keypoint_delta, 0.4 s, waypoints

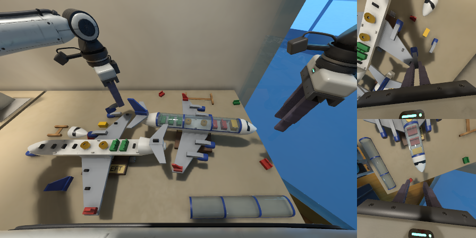R 312 275 234, 0 100 0, 50 0 87, 45. L -248 330 383, 0 100 1, -60 -1 80, 13. Base. Head 0 49. Camera 476, 0 75 66, 100 0 0

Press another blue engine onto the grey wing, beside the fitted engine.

R500500500500500500500499500 L486497442519500490483500503 B500500500 E500500
